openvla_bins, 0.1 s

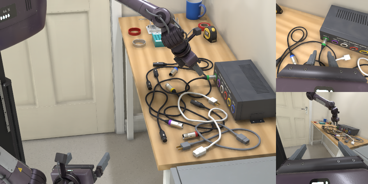R -145 188 1319, 28 -40 87, 94 -5 -33, 110. L 228 -87 1777, 51 51 69, 43 55 -72, 36. Camera 992, 0 -84 -55

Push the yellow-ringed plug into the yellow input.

128 128 128 128 128 128 255 125 128 127 119 109 125 84
